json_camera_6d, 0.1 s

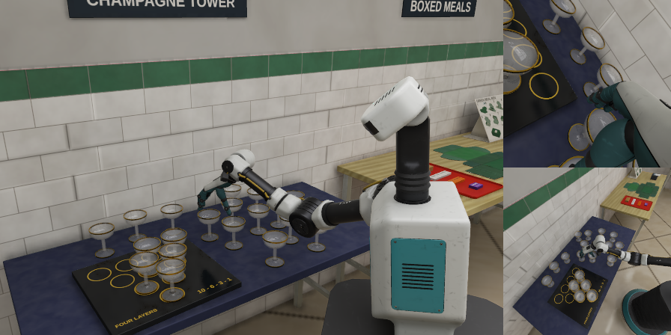R -135 152 1558, 0 94 33, -92 -13 36, 96, tips 15 -12 123, 21 104 125, 4 106 126, -12 107 122, -28 105 102. Base. Camera 825, 0 -94 -33
{"arm": {"position": [-0.135, 0.152, 1.558], "rotation": [-0.387, 0.305, -0.870, -0.922, -0.133, 0.363], "gripper": 0.096, "thumb": [0.015, -0.012, 0.123], "index": [0.021, 0.104, 0.125], "middle": [0.004, 0.106, 0.126], "ring": [-0.012, 0.107, 0.122], "little": [-0.028, 0.105, 0.102]}, "base": [0.000, 0.000, 0.000]}

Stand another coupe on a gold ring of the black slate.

{"arm": {"position": [-0.135, 0.152, 1.559], "rotation": [-0.387, 0.305, -0.870, -0.922, -0.133, 0.363], "gripper": 0.096, "thumb": [0.015, -0.012, 0.123], "index": [0.021, 0.105, 0.125], "middle": [0.004, 0.106, 0.126], "ring": [-0.012, 0.107, 0.122], "little": [-0.028, 0.105, 0.102]}, "base": [-0.004, -0.006, -0.114]}
